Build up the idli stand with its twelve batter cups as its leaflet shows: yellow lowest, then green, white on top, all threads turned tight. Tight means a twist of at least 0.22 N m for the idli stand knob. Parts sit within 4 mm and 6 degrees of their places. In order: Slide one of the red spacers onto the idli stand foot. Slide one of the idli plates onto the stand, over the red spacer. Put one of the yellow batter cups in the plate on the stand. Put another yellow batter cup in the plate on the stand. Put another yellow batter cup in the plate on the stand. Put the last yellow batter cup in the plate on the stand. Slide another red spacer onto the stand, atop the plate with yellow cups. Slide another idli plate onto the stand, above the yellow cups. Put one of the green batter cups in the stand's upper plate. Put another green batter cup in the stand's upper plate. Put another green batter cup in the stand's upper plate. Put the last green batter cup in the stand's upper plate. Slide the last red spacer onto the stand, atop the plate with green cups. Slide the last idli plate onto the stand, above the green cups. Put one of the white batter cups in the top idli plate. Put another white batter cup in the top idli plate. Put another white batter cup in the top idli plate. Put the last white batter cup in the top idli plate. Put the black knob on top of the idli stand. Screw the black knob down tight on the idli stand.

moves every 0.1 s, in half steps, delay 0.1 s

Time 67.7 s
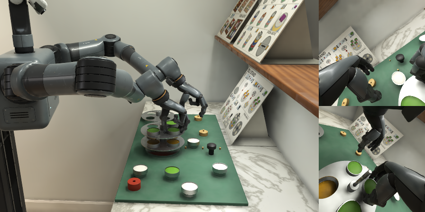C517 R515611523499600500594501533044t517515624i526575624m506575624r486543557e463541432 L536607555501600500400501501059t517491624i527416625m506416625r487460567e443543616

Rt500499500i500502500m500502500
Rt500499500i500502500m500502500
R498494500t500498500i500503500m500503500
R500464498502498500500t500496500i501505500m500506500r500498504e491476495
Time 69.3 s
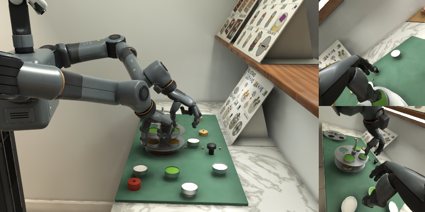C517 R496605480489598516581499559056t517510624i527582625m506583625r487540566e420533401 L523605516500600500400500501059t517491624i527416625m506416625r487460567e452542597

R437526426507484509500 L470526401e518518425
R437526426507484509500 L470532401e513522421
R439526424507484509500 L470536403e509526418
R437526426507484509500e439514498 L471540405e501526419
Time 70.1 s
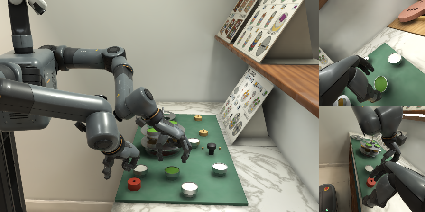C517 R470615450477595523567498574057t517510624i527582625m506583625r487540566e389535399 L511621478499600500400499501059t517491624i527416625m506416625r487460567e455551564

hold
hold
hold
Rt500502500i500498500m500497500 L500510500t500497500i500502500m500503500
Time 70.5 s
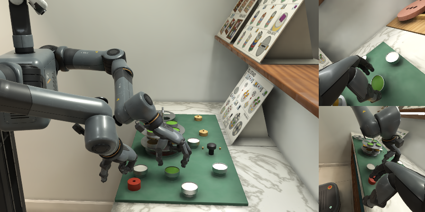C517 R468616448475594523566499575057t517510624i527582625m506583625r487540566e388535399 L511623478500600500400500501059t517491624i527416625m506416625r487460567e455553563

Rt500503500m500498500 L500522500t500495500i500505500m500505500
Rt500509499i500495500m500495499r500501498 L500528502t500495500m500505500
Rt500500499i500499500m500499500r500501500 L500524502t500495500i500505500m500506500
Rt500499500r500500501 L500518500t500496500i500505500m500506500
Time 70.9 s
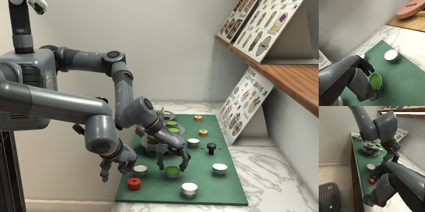C517 R468616448475594522566500575047t517515624i526579625m506579624r487540565e389535399 L511628478500600500400500501050t517487624i527420625m506421625r487460567e455556562

L500514500t500496500i500505500m500506500
Ri500501500 Lt500499500i500501500m500501500
Lt501491499i500503499m500504498r500500499
Lt501483498i499507499m500507498r500500497
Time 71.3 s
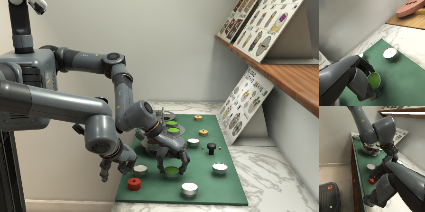C517 R468616448475594522566500575051t517513624i527580625m506580625r487540567e389535399 L511630478500600500400500501046t517486624i526423625m506424625r487460567e454557562

R503500504 L500498500t502478496i499510498m500510497
R521502523 L500482500r500500497
R541506545 L497464505500496500500t502478496i499511498m500511497r500500497
R555512559 L482448519500484500500r500500497e506466517
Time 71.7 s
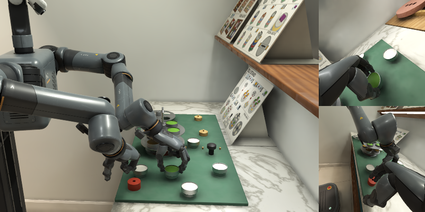C517 R471616451475594523566500575051t517513624i527580625m506580625r487540567e391535399 L511627478500600499400500501044t517484623i526423624m506424625r487460563e455557562

R555518561 L465440535500472500500r500500497e504456530
R536526543 L446440550500466500500
R515530522 L434450560500464500500r500499497
R503522508 L428456563502464500500
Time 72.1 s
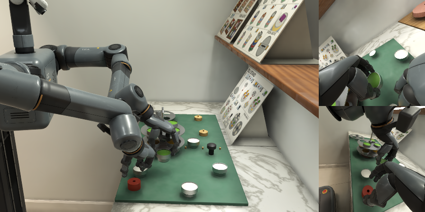C517 R481621462474594522565500576051t517513624i527580625m506580625r487540567e409534399 L502615486500600498402500480043t517484624i526423624m506424625r487460560e455549568

L428458565502464502500
L435458570502462502500r500499499e496478547
L442460575502462502500e494472543
L455464583502464502500e487446548
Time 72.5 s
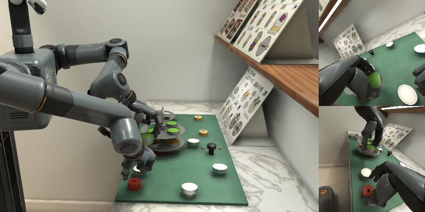C517 R482623462475594523566500575051t517513624i527580625m506580625r487540567e411534399 L488606501501600498411500454043t517484624i526423624m506424625r487458557e455544579

L473468593502462502500e479428549
L498476597500462502500e477448554
L518486596500462502500e477462552
L536494596502462502500e478466544
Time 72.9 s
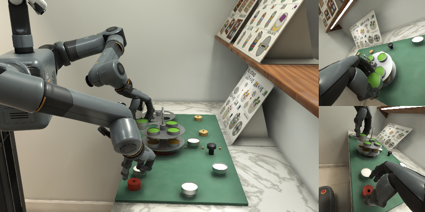C517 R481623462475594523566499575051t517513624i527580625m506580625r487540567e411534399 L484600521500600498427499432043t517484624i526423624m506424625r487458557e451533591

L545500591502464502500e481480539
L539514573502470502500
L528528553500478500500
L514526528500488500500
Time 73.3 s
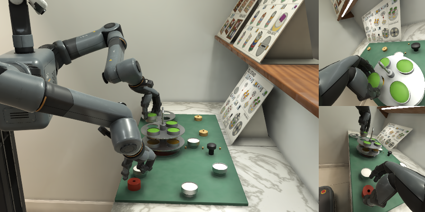C517 R482623463475594523566500575051t517513624i527580625m506580625r487540567e411534399 L493602538500600499446499416043t517484624i526423624m506424625r487458557e448529599

L505516509
L500508500
hold
hold
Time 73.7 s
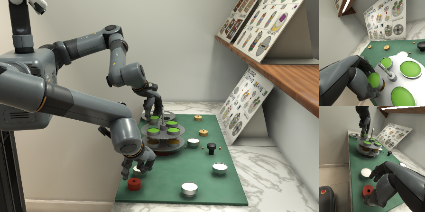C517 R482623462475594523566500575051t517513624i527580625m506580625r487540567e411534399 L494606540500600499448499414043t517484624i526423624m506424625r487458557e448532601

hold
L498504500498500500500
L496508501496500501500
L496512503
L498516502
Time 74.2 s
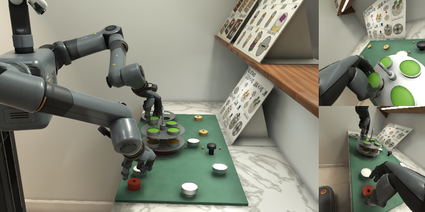C517 R482623462475594523566500575051t517513624i527580625m506580625r487540567e411534399 L494607540499600497448497414043t517484624i526423624m506424625r487458557e448532601

L500520500
L500518498
L500514500
L500508500
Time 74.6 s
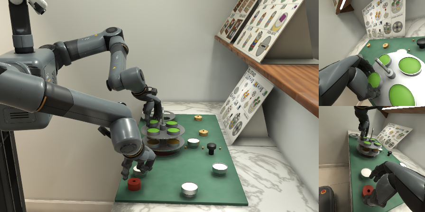C517 R482623462475594522566500575051t517513624i527580625m506580625r487540567e411534399 L494611540499600497448497414043t517484624i526423624m506424625r487458557e449534601

L500504500
hold
hold
hold
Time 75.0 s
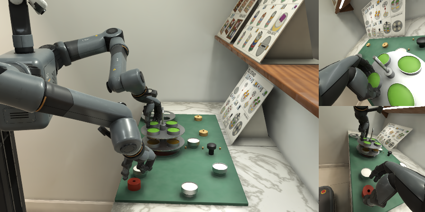C517 R482623462475594523566500575051t517513624i527580625m506580625r487540567e411534399 L494612540499600497448497414043t517484624i526423624m506425625r487458557e449535601

R500514500t500505500i500495500m500495500 Lt501489499i500506500m500506499
R500530500 L500500500500502500500t500501500i500501500m500501500
R500538500t500505500i500495500m500495500 L500500500i500499500m500499500
R500536498t500504500i500495500m500495500 Lt500501500i500498500m500498500
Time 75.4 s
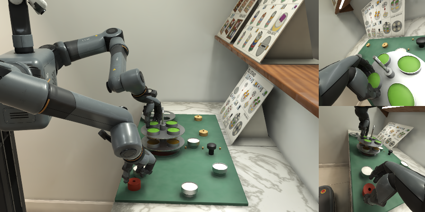C517 R482627463475594522566500575043t517517624i526576625m506576625r487540567e413534399 L494612540499600497448497415046t517486624i526423625m506424625r487458557e449535601

R500526500500500498500t500504500i500495500m500495500 Lt500501500i500498500m500497500
R498518500t500504500i500495500m500494500 L498494500t500502500i500497500m500497500
Rt500501500i500499500m500499500 L499462504498506498500t500504500i500495500m500495500r500501503
Rt500509498i500496499m500497498r500500499 L502434512497514494500t500503500i500497500r500501505e474462532
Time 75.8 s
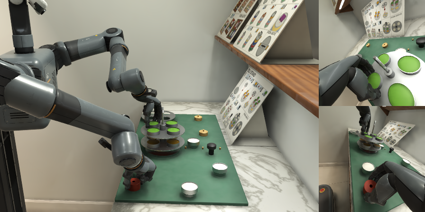C517 R482633462475594522566499576036t517519624i526572625m506571625r487540567e417535400 L494611541499600497447497415051t516488624i527420625m506420625r487458557e449535601

R500500500t501517496i499493498m500493497r500500497 L502448544495524493500r500501505e456466563
R500498500t501522495i499490498m500490497 L503476580495532493500r500501506
R500482502t501517496i499492498m500492497r500500497 L504500602493534491500
R501462508500502500500t501513497i500494498m500493498r500500497 L505514608491536491500r500500503
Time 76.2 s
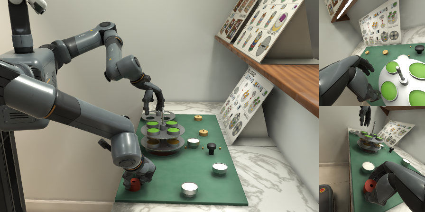C517 R481632462475594522566499575033t517522623i526571625m506571624r487540564e417535400 L495601552505600493431498427056t516490624i527417625m506417625r487460564e439529615

R507440523500510500500r500500497 L503518607491536491500t500499500
R512428541500520500500i500494499r500500497 L503516605491534493500r500500501e386512581
R519428562500524500500r500500497 L503516605491534493500e386510563
R525434575500524500500t502515497i499493499 L505518604491534493500e388512550
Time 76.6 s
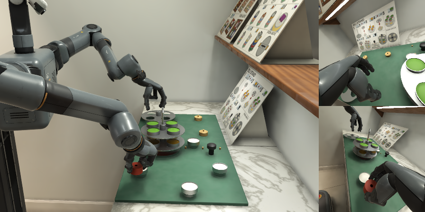C517 R484619469478594525573499568034t517521623i526571624m506571624r487540560e411534399 L497605576508599486414499448056t516489624i527417625m506417625r487460566e417532636

R526436583500524500500t502517496i499491498m500492497r500501498 L507520606489534493500e400510534
R526438583500524500500t502520495i499490498m500491497 L509520606487536496500
R526436581502524500500r500501499 L509522606487536496500
R525438579502524500500r500501499 L509522604487534496500
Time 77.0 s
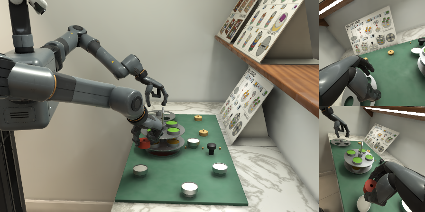C517 R490605487482594528584500555033t517522623i526571624m506571624r487541558e415533400 L498609599506597476404499474056t516489624i527417625m506417625r487460567e395534645

R524446569502522500500r500501499e549486521 L507522592490530497500
R521454562502520500500 L507522580492526497500
R521452562502520500500 L507526566494522497500
R522450570500522500500 L504534542496516499500
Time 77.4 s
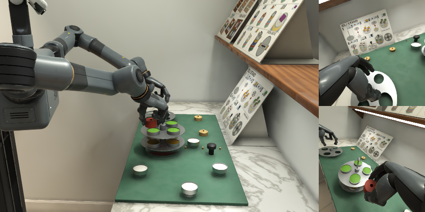C517 R495593502487594531591499541033t517522623i526571624m506571624r487542557e426530404 L499614619502595468400501495056t516489624i527417625m506417625r487460567e391534645

R526446581500524500500 L501536522498512500500
R529454589502524500500 L499524510
R529468589502522500500
R523490580500520500500
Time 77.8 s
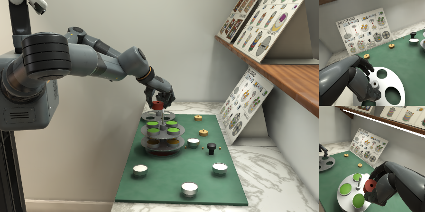C517 R500584518491594533596500527033t517522623i526571624m506571624r487542557e441526414 L500620623500594466400501502056t516489624i527417625m506417625r487460567e394536645

R519508562500516498500
R511518535e531500534
R504516512502502500500
Rt501515497i499493499m500493498r500501499
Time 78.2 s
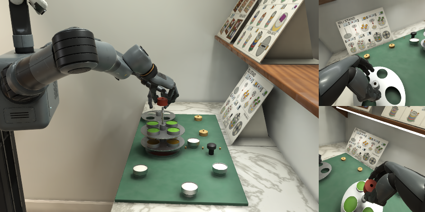C517 R505585532495594534599500516033t517522623i526571624m506571624r487542557e453524426 L500620623500594467400501502056t516489624i527417625m506417625r487460567e394536645

Rt501512498i500494499m500494499
hold
hold
hold
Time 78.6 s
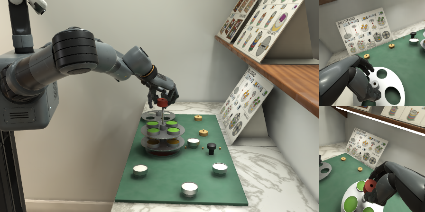C517 R505585532495594534599499516034t517521623i526571625m506571625r486543556e453525426 L499620623500594467400501502056t516489624i527417625m506417625r487460567e394536645

L500500500
hold
R500504500498500498500
R500508502
R500512502498500498500
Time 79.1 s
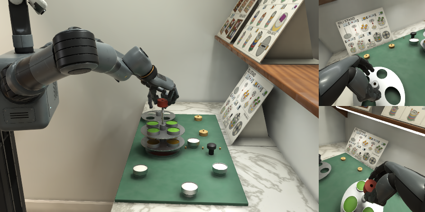C517 R505586532496594534599499516034t517521623i526571625m506571625r486543556e453525426 L500620623500594467400501502056t516489624i527417625m506417625r487460567e394536645

R500516500
R500518498
R500516498
R500510500
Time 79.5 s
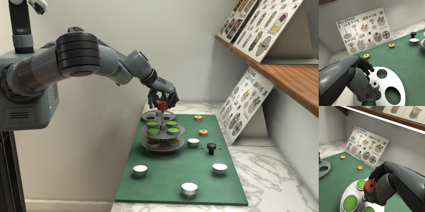C517 R505589532496594533599498516034t517521623i526571625m506571625r486543556e455526427 L500620623500594467400501502056t516489624i527417625m506417625r487460567e394536645

hold
hold
R498520500
R500544500
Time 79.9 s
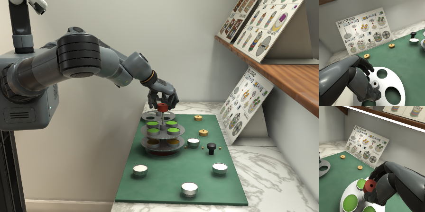C517 R505590532496594533599498516034t517521623i526571625m506571625r486543556e455527427 L500620623500594467400501502056t516489624i527417625m506417625r487460567e394536645

R500556500
R500556500e513522508
R500542500e509514507
R498524500498500500500e506510503
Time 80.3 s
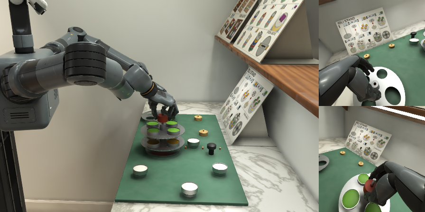C517 R505602532496594533599499516034t517521623i526571624m506571625r486543556e458532428 L500620623500594467400501502056t516489624i527417625m506417625r487460567e394536645

hold
R500500500500500500500
R500500500
hold
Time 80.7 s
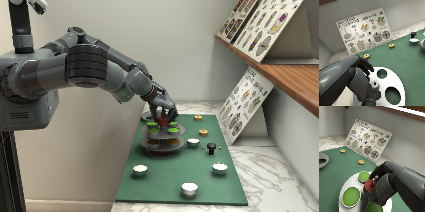C517 R505604532496595532599499516034t517521623i526571624m506571625r486543556e459533428 L500620623500594467400501502056t516489624i527417625m506417625r487460567e394536645

Rt500510498i500495499m500495498 L500502500t500498500i500503500m500503500
Rt500503500i500498500m500498500 L498512502t500495500i500505500m500505500
R500500500500502500500t500499500i500501500m500501500 L498522502i500505500m500505500
Rt500499500i500501500m500501500 L498528500t500496500i500505500m500505500
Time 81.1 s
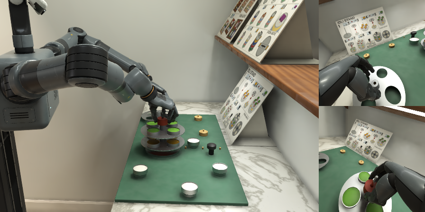C517 R505604532496595532599499516035t517520624i526572625m506572625r486543556e459534428 L499622623500594467400501502049t516486624i526421625m506421625r487460567e395537645

Rt500499500i500502500m500502500 L500528500t500496500i500505500m500505500
Rt500498500i500503500m500502500 L500520500t500496500i500505500m500505500
R499496496t500494500i501506500m500506500r500499502 L500514500t500496500i500505500m500505500
R503476477498500500500t500490500i501510500m500511500r500498506 Lt500496500i500505500m500505500
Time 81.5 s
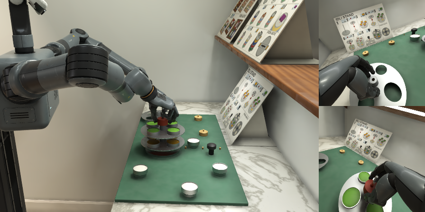C517 R505604532496595532599499515040t517518624i526575625m506574625r486543556e459534429 L499627623500594467400501502038t517482624i526427625m506427625r487460567e397538645

R510462456496498499500r500497506 Lt500495500i500505500m500505500
R517478433492498499500r500498506 Lt500495500i500505500m500505500
R520504414490500499500i500502500r500499505 Lt500495500i500505500m500506500
R525518408490500499500e457498455 Lt500495500i500505500m500506500
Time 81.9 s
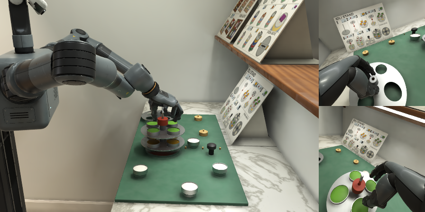C517 R508600521496596528599499516058t517509624i527584625m506584625r487540563e453531423 L499628623500594467400501502026t517476624i525433625m506433625r487460567e397539645

R525522408490500497500e458498461 Lt500495500i499505500m500506500
R525522408488500498500r500500501 Lt500495500i500500499m500506500
R523520408488500500500 Lt500499499i500501499m500501499
R523520408488500500500 Lt501491498i500505499m500504498r500500499
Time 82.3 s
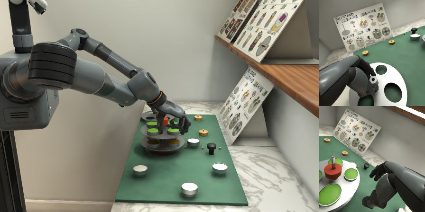C517 R513604500498598520599499516059t517509624i527584625m506585625r487540566e444531414 L500628623500594467400501502018t517472624i525436624m506439626r487460567e397538645

R523522408488500498500 Lt501485495i499509498m500507496r500500497
R523524408490500497500
R523526408490500497500 L500496500t502485496i499508498m500507497r500500497
R524528410488500498500 L500482500r500500497
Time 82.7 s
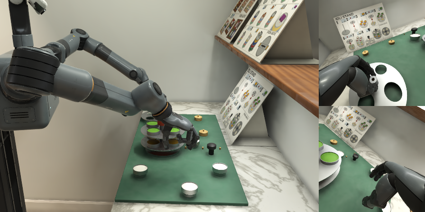C517 R518609479499599511599499516059t517509624i527584625m506585625r487540566e436533407 L499628623500594467400501502016t516471623i525437625m506440624r487460564e397538645

R524530410488500498500 L499462494i499509497r500500497
R522532412490500497500 L500440472500498500500t502484495i499511497m500508497r500500497
R519536421490502499500e494502497 L499428448500496500500t502487496i499509497m500506497r500500497
R513540446494502499500 L502432425t502485495i499510497m500507497
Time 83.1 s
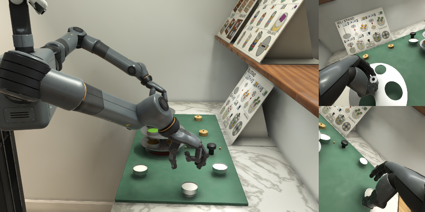C517 R522615461500600504599499517059t517509624i527584625m506585625r487540566e431534404 L499620621500594467400501501015t516470623i525437625m506440624r487460561e394536645

R508538473496500499500 L502442413500496500500t502482495i499511497r500499498
R503526490 L503446409500496500500t503480494i499512496m500508497
L503444407500496500500r500499499
L501444407498496500500r500499499
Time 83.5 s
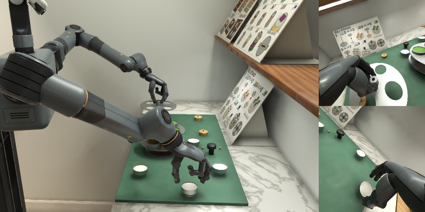C517 R524623453500600500599500516059t517509624i527584625m506585625r487540566e432536405 L500605600502594467400501498014t516470623i525437625m506441624r487459558e392533645

L501444407498496500500m500508496r500499499e525482490
L501446407
L503446407500496500500
L503448407
